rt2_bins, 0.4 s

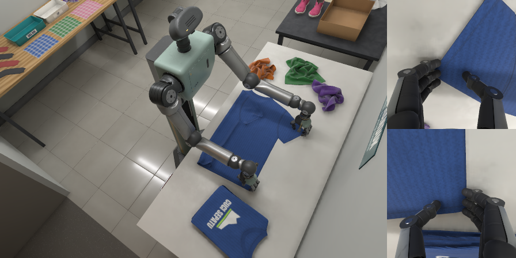R 554 -250 819, 0 0 -100, 100 -1 0, 42, tips 0 -31 145, 23 29 146, 0 29 147, -23 29 146. L 668 233 819, 0 0 -100, -100 -1 0, 42, tips 0 31 145, 23 -29 146, 0 -29 146, -23 -29 147. Base. Camera 741 -734 2266, -39 37 -84, 82 55 -14

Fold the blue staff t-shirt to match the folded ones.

0 124 128 128 128 128 128 192 128 132 128 128 123 128 128 122 128 128 124 128 124 128 127 128 128 128 191 128 123 128 128 132 128 128 133 128 128 134 128 128 128 128
